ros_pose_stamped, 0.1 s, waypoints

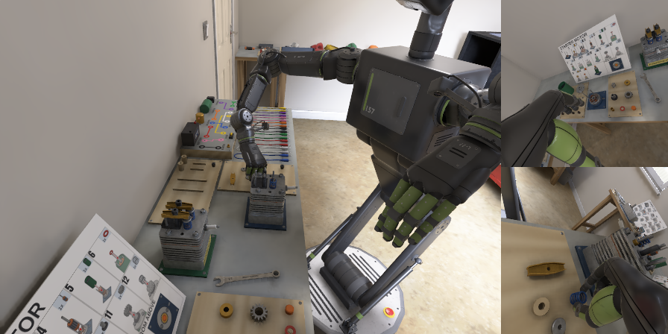R 399 -212 26, 17 6 -98, -18 98 3, 8, tips 15 30 124, 15 62 125, 7 44 68, -10 40 61, -20 39 55. L 405 344 339, 0 0 -100, -100 0 0, 96, tips 15 12 123, 21 -106 124, 4 -106 125, -13 -107 122, -28 -104 102. Base. Camera 780 530 652, -36 -74 -56, -90 43 2
right_pose: {position: {x: 0.3988, y: -0.2117, z: 0.0264}, orientation: {x: -0.089, y: 0.992, z: 0.023, w: 0.086}}
right_gripper: {position: 0.0079}
right_thumb: {thumb_x: 0.0153, thumb_y: 0.0304, thumb_z: 0.1241}
right_index: {index_x: 0.0153, index_y: 0.0625, index_z: 0.1252}
right_middle: {middle_x: 0.0067, middle_y: 0.0441, middle_z: 0.0685}
right_ring: {ring_x: -0.0097, ring_y: 0.0401, ring_z: 0.0607}
right_little: {little_x: -0.0204, little_y: 0.0391, little_z: 0.0548}
left_pose: {position: {x: 0.4048, y: 0.3437, z: 0.3392}, orientation: {x: 0.707, y: -0.707, z: 0.000, w: 0.001}}
left_gripper: {position: 0.0960}
left_thumb: {thumb_x: 0.0150, thumb_y: 0.0120, thumb_z: 0.1231}
left_index: {index_x: 0.0211, index_y: -0.1057, index_z: 0.1242}
left_middle: {middle_x: 0.0040, middle_y: -0.1062, middle_z: 0.1253}
left_ring: {ring_x: -0.0126, ring_y: -0.1069, ring_z: 0.1215}
left_little: {little_x: -0.0282, little_y: -0.1044, little_z: 0.1022}
base: {forward: 0.0000, left: 0.0000, turn_left: 0.000}

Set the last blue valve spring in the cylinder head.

right_pose: {position: {x: 0.3988, y: -0.2117, z: 0.0265}, orientation: {x: -0.089, y: 0.992, z: 0.024, w: 0.086}}
right_gripper: {position: 0.0000}
right_thumb: {thumb_x: 0.0163, thumb_y: 0.0375, thumb_z: 0.1225}
right_index: {index_x: 0.0165, index_y: 0.0558, index_z: 0.1237}
right_middle: {middle_x: 0.0066, middle_y: 0.0440, middle_z: 0.0664}
right_ring: {ring_x: -0.0097, ring_y: 0.0401, ring_z: 0.0585}
right_little: {little_x: -0.0205, little_y: 0.0391, little_z: 0.0531}
left_pose: {position: {x: 0.4049, y: 0.3443, z: 0.3390}, orientation: {x: 0.707, y: -0.707, z: 0.000, w: 0.001}}
base: {forward: 0.0011, left: 0.0002, turn_left: 0.000}
